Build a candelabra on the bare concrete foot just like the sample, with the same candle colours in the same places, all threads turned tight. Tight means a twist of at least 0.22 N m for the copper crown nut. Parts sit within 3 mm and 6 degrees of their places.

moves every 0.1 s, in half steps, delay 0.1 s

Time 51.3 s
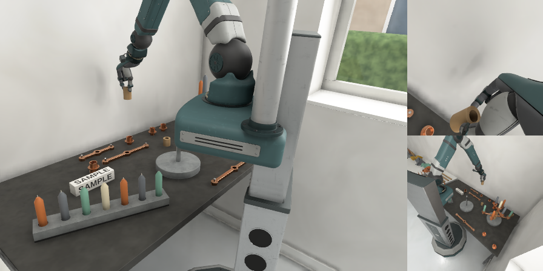C523 R423576539505600505426500567017t515525624i515569625m506545564e484458475

B480499559
B478499565
B476498571
B474498576
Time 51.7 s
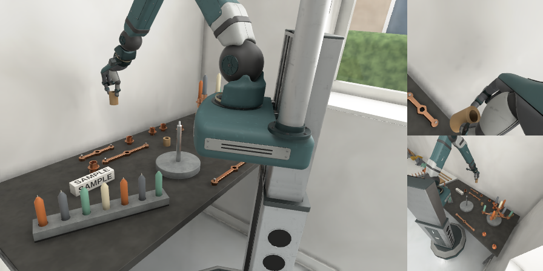C523 R413576515504600506415500553017t515525624i515569625m506545564e486458464

R500500497 B473498579
B472498581
B472498584
B472498583
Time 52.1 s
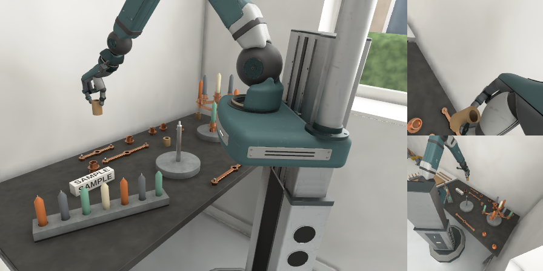C523 R409576483502600507405500532017t515525624i515569625m506545564e491458450

B472498582
B473498579
B474498577
B476498572
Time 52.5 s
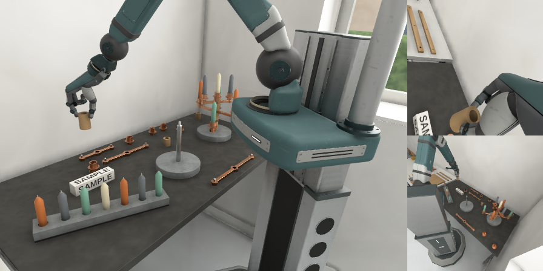C523 R412576450501600507400500508017t515525624i515569625m506545564e499458437

B478498565
B480499558
R499500501 B483499550
B486499542
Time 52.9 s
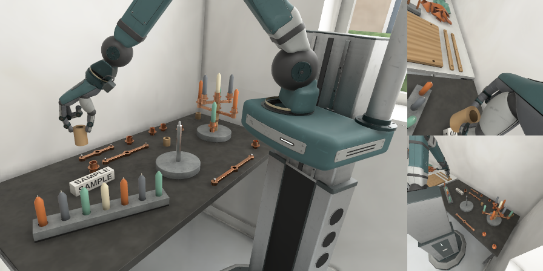C523 R420576424499600507401500488017t515525624i515569625m506545564e509458428

B489499534
B492499523
R499500501 B495499513
B497500503
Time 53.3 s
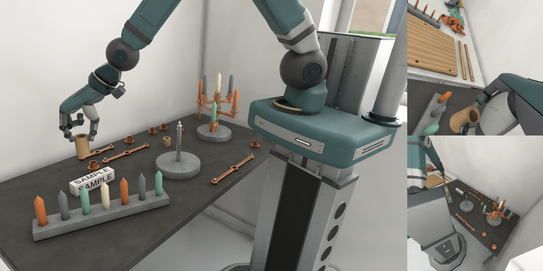C523 R426576412499600507402500479017t515525624i515569625m506545564e514458425

R499500501 B495500492
B490500480
B483500466
R503498503 B477501453
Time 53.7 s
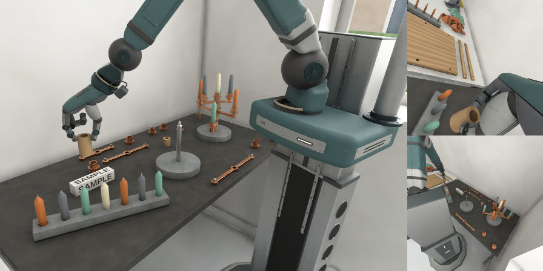C523 R427576415499600507402500480017t515525624i515569625m506545564e516458427

R501498504 B472501442
B467502434
B464502427
R501498501499502501500 B461503421
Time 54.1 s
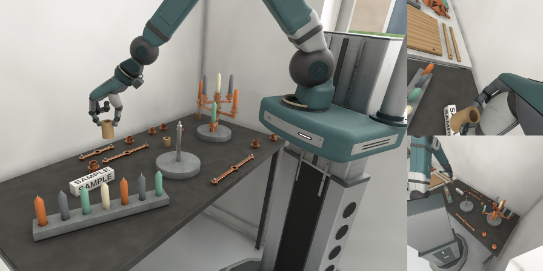C523 R435576445500600507400500495017t515525624i515569625m506545564e524458443

B459503418
R500500500500500500500 B458503417
B459503418
B461503421
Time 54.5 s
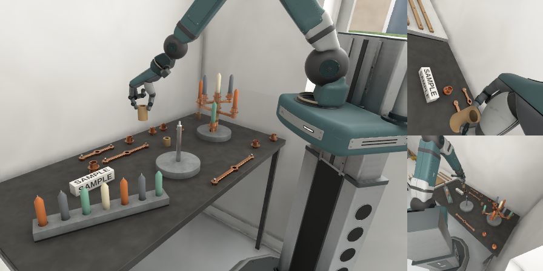C523 R454575486501600507402500519017t515525624i515569625m506545564e540458464

B464503426
B467503435
B471502444
B476502455
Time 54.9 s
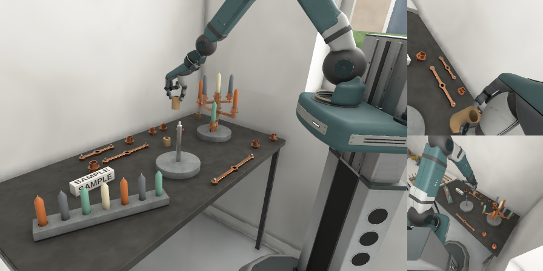C523 R480575520503600506408500539017t515525624i515569625m506545564e559458480

R500500497 B482501466
B489501479
B495501491
R497500500
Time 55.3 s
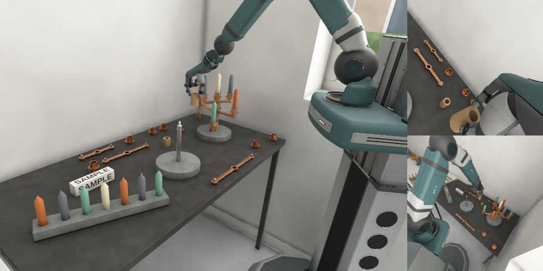C523 R496575533503600506413500549017t515525624i515569625m506545564e570458486

hold
R500500500
hold
hold
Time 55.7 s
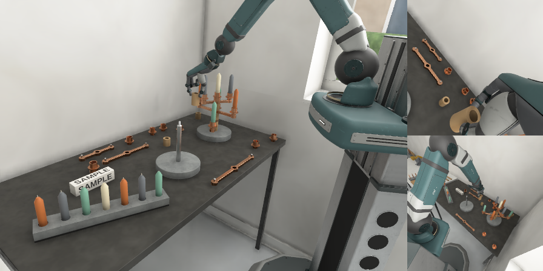C523 R496575534503600506413500549017t515525624i515569625m506545564e570458486

hold
R490500471500494500500 B500500500
R481500439500486500500
R472498415500482500500t501506499
R467500406500480500500
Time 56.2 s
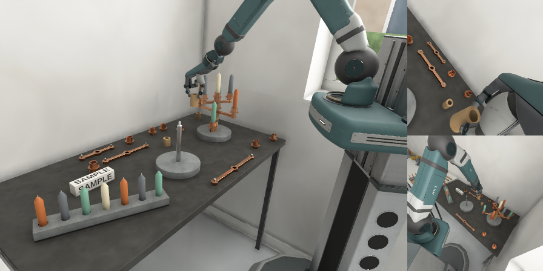C523 R494576528503600506411500545017t515525624i515569625m506545564e570458483

R465502405500480500500t502507499i501493499
R468504408500480500500t502509498i501492498
R473504416500482500500t501507499i501493499
R475506428500486500500t500506499i500494499
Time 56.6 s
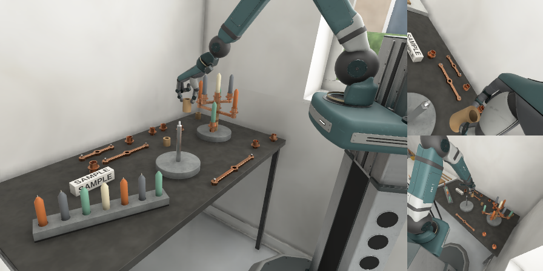C523 R487576509502600507405500531017t516525624i516569625m506545564e568457477

R479506441499488501500
R483506454500490500500
R490504471
hold
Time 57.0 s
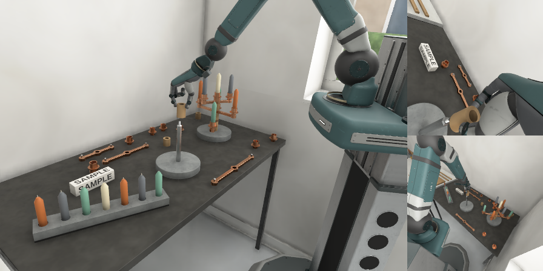C523 R483577498501600507403500523017t516525624i515569626m506545564e565457472

hold
hold
R500514500500500500500
R499528501
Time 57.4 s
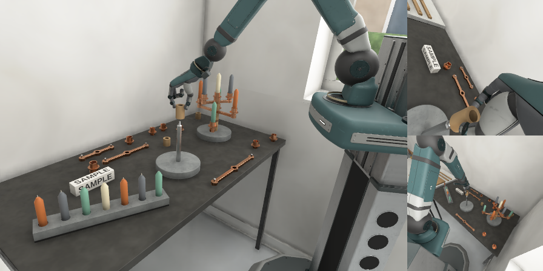C523 R483577496502600507402500522017t516525624i515569626m506545564e565457472

R500530503
R501524501
hold
R500504500t499506499
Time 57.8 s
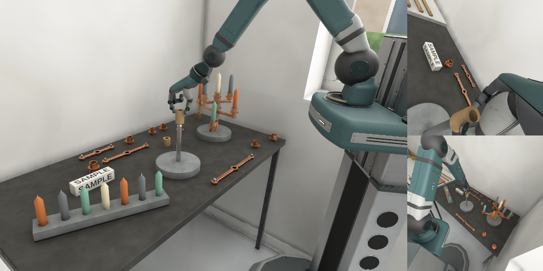C523 R483583496502600507402500522017t516525624i515569626m506545564e562460473

hold
hold
hold
R500502500
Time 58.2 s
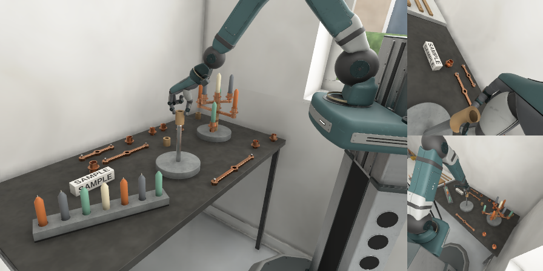C523 R482583496502600507402500522017t515525624i515569626m506545564e561460473

R500504500
R500508500
R500510500
R500512500
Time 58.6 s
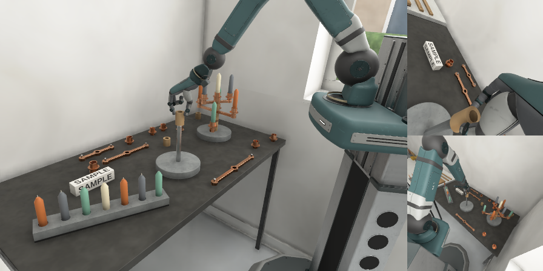C523 R483584496502600507402500522017t515525624i515569626m506545564e561461474

R500512500
R500510500
hold
hold
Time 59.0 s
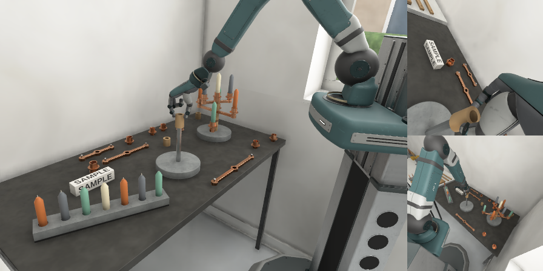C523 R482587496502600507402500522017t515525624i515569626m506545564e559462474

hold
R501512501499502501500
R501522501496506501500
R501522501493512501500
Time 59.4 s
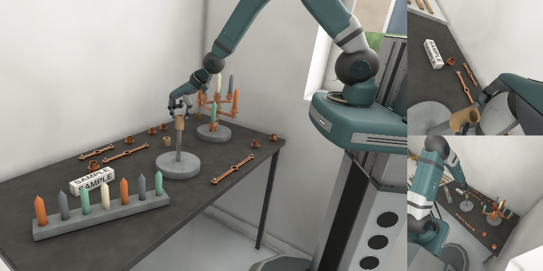C523 R483589496501600506403500523017t515525624i515569626m506545564e559463474

R500512503490516504500
R503508503490516504500
R503508503490516504500
R501510504490516504500
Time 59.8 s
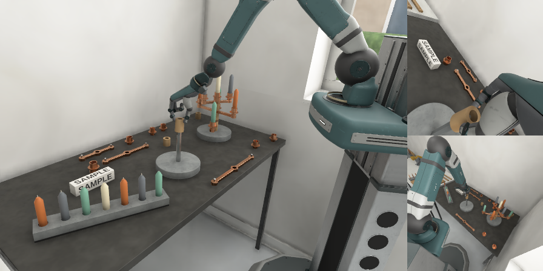C523 R483591496500600500405500532017t515525624i515569626m506545564e557465475

R501510504490518504500t499507498i501492498
R503510503488518505500t500509498i502490498
R503510503488516505500t500510498i502489497m500500499
R503510503490516504500t500512498i502488497
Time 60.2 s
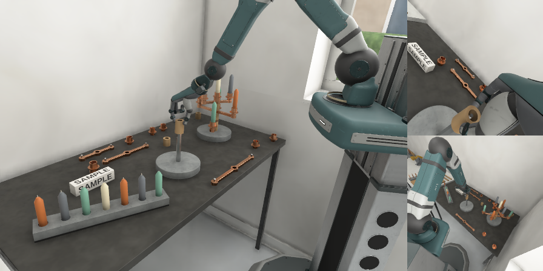C523 R483592496496600492410500543017t515525624i515569625m506545564e556466476

R503510503490516504500t500513497i501487496
R504510504490516507500t500515496i501486496
R504510504490516507500
R504510504490516507500t499514497
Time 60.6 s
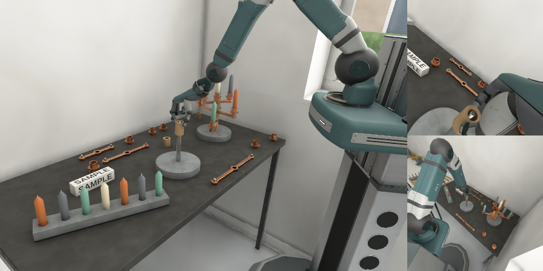C523 R483594496490598485416500554016t516525624i516568625m506545563e555467477

R503512503490516507500
R503512503490516507500
R505512503490516509500
R505512503490516509500
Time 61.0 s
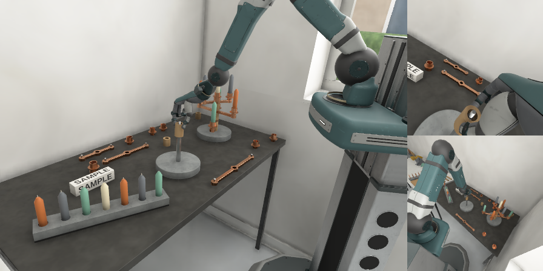C523 R483596497483596479423500564016t516525625i516568625m506545563e554468478

R505512503490516509500
R505512503490516509500
R505512503490514509500
R505514503490514509500
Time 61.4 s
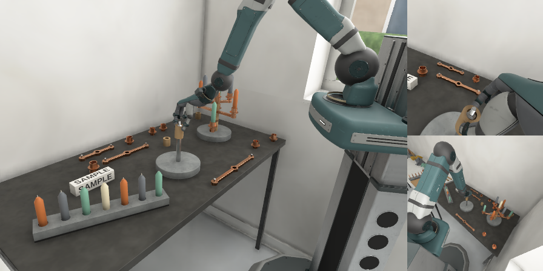C523 R483598497473593475431500572016t515525625i516568625m506545563e553470479

R505514503491514511500
R505518503492512510500
R505526503494510508500
R503542503494508505500
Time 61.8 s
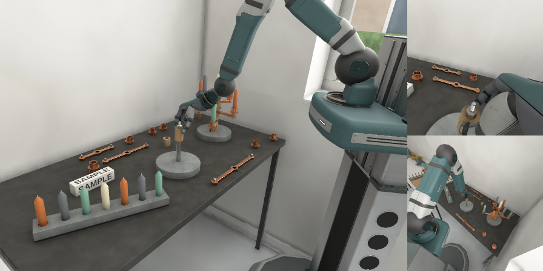C523 R483601497465589472438500578016t515525625i516568625m506545563e551472480

R501554501
R501560501500500500500
R501562501
R501560501
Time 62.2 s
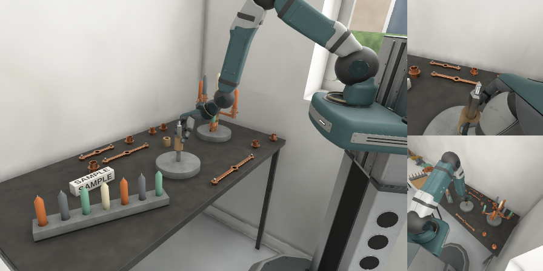C523 R483612497463588471440500580016t515525625i516568625m506545563e545481482

R501556501
R501546501
R503534503
R503518503
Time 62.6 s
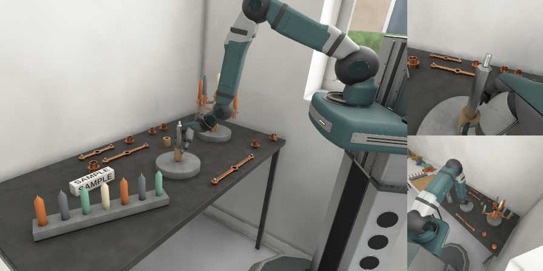C523 R483622497463588471440500580016t515525625i516568625m506545563e540491484

hold
R501502501
hold
R500500500
hold
Rt500515496i501487497
R501500501
R500500500
hold
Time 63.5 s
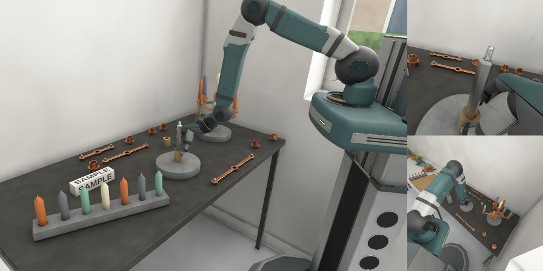C523 R483624497463588471440500580016t515525625i515568625m506545563e539492484

hold
hold
Ri502488497
Rt500507499i501494499
Rt500499500i500501500
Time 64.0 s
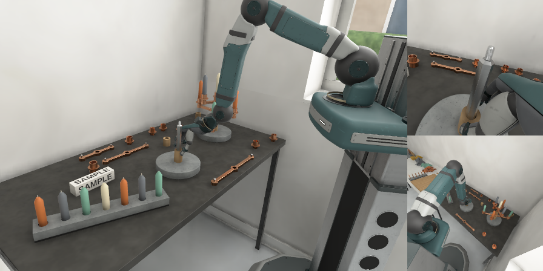C523 R483624497463588471440500580016t515525625i515568625m506545563e539492484

Rt500497500i500502500
Rt500496500i500504500
Rt500492500i500509500m500499503
Ri500507500m500499507
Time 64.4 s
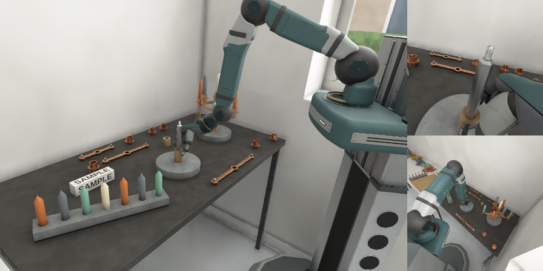C523 R483624497463588471439500580022t515521625i515571625m506545563e539493484

Rt500496500m500498507
Rm500500506
Rm500500505
hold
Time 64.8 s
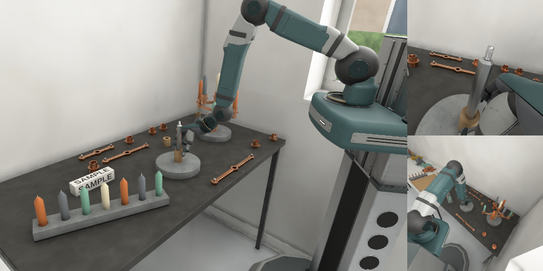C523 R483624497463588471439500580029t515516625i515577625m506543571e539493484

hold
R516480512500504500500
R530458524500506500500
R530446524500508500500
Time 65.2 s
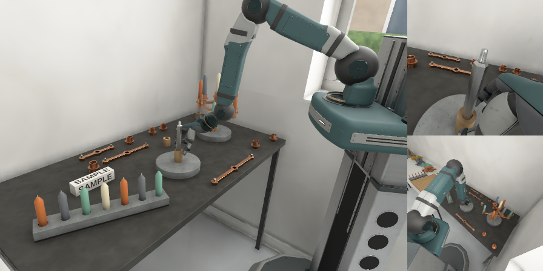C523 R485621499462588472441500581029t515516625i515577625m506543574e540491485

R525450518500506500500
R514468509
hold
hold
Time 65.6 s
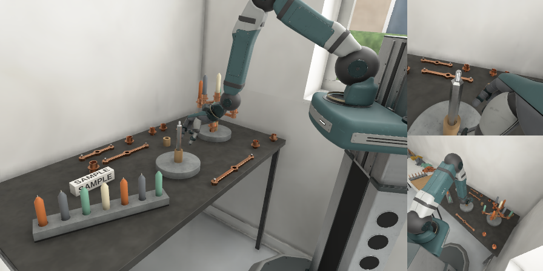C523 R490613502461588474444500583029t515516625i515577625m506543574e546482486

hold
R500496500
R500484500e500484500
R500468500e499468501
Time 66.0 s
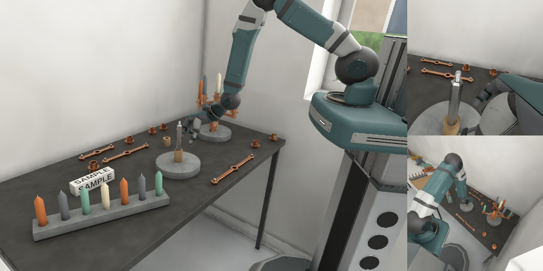C523 R489612502461588473443500583029t515516625i515577625m506543574e546482486

R499454501e500454500
R500446500e504448499
R500448500e504450499
R500454500e501454499
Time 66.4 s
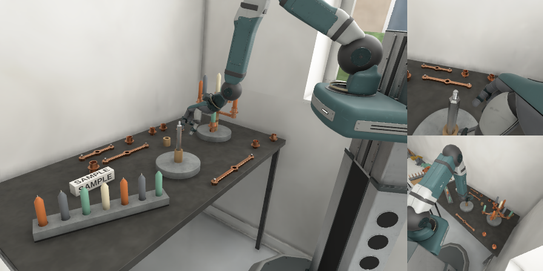C523 R489602502461588473444500583029t515516625i515577625m506543574e547473486

R500458500e500460500
R500460500e500460500
R500462500e499462501
R500468500e494468503
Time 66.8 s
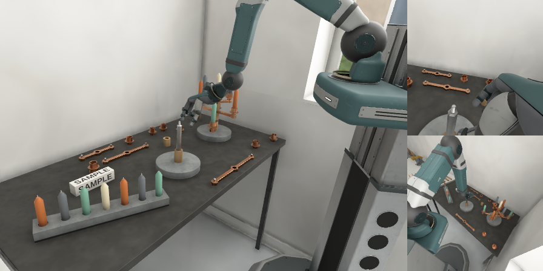C523 R489593502461588473444500583029t515516625i515577625m506543574e547463485

R500484500e493482504
R500496500
hold
hold
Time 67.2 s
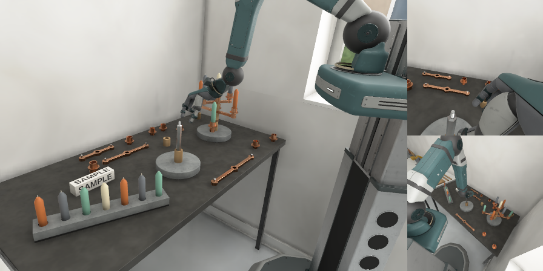C523 R489590502461588473443500583029t515516625i515577625m506543574e546459486

hold
R527520500500502500500
R554544497500504500500
R575560497500506500500
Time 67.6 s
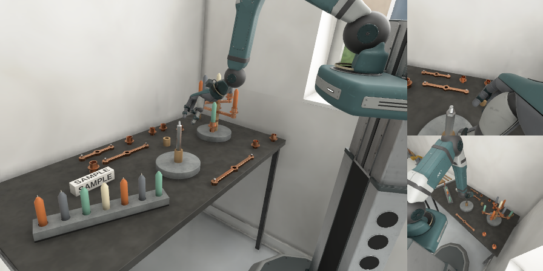C523 R493593502461588474444500583029t515516625i515577625m506543574e546460487

R582564496500506500500t501501500
R585568496500508500500t501506499i501495499
R587570497501508499500t500503500i500497500
R587570497501508499500t500506499i500495500
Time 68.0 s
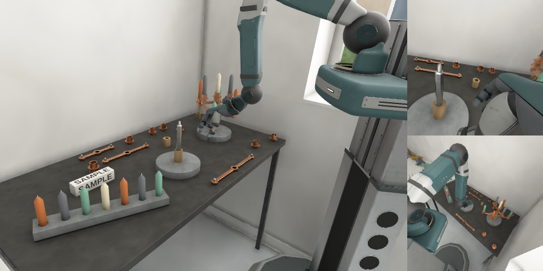C523 R510606501460588476449500586025t515519624i516575625m506543574e542472493

R587568497500510500500t500499500i500501500
R588568496499512499500t500499500i500501500
R587568497500512497500
R578562497501512499500
